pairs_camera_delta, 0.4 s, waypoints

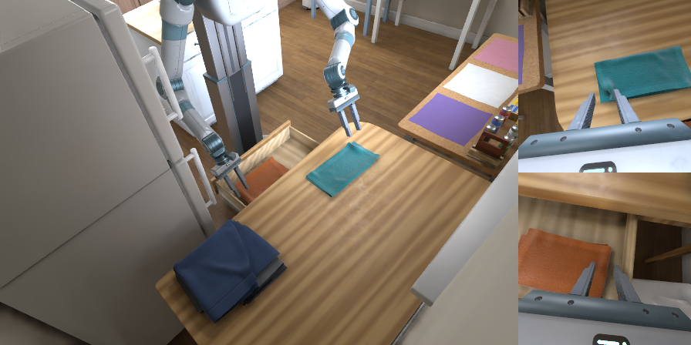R -77 80 1478, 44 77 46, -70 61 -36, 44. L 403 -179 1416, 40 84 37, -80 52 -30, 45. Base. Camera 1882, -12 -63 -76

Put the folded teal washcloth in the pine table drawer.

R: position x=-9 y=-87 z=-54 rotation rx=-5.2 ry=+3.0 rz=-0.4 | L: position x=-2 y=+5 z=-3 rotation rx=+0.5 ry=-0.2 rz=+0.1
